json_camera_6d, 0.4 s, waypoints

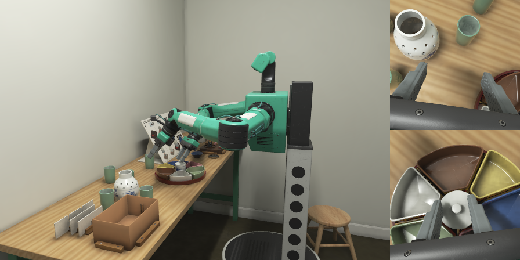R -78 155 1570, -52 84 -14, -49 -17 85, 36. L -193 107 1349, -57 78 27, 19 -20 96, 78. Base. Camera 559, -1 -98 -20
{"right": {"position": [-0.078, 0.155, 1.570], "rotation": [-0.698, -0.511, -0.502, -0.493, -0.166, 0.854], "gripper": 0.036}, "left": {"position": [-0.193, 0.107, 1.349], "rotation": [-0.801, -0.598, 0.035, 0.191, -0.200, 0.961], "gripper": 0.078}, "base": [0.000, 0.000, 0.000]}

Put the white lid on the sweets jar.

{"right": {"position": [-0.027, 0.101, 1.571], "rotation": [-0.697, -0.511, -0.503, -0.494, -0.165, 0.854], "gripper": 0.067}, "left": {"position": [-0.193, 0.107, 1.349], "rotation": [-0.802, -0.597, 0.036, 0.193, -0.201, 0.960], "gripper": 0.078}, "base": [0.000, 0.000, 0.000]}
